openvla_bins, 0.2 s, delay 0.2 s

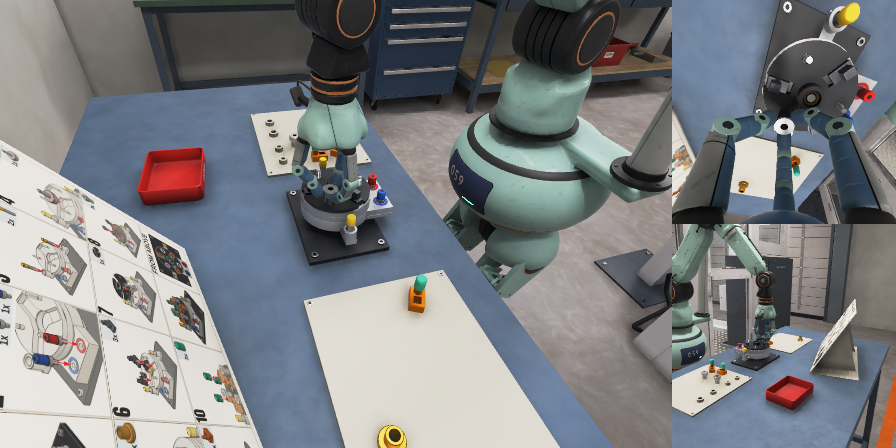R -9 -56 571, -4 73 68, 99 -4 11, 19, tips 0 -17 147, 15 9 146, -16 9 147. Base. Camera 453, 4 -73 -68

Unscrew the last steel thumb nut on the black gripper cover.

128 128 128 126 161 159 57 128 124 127 131 130 128 126 130 127 128 128 128
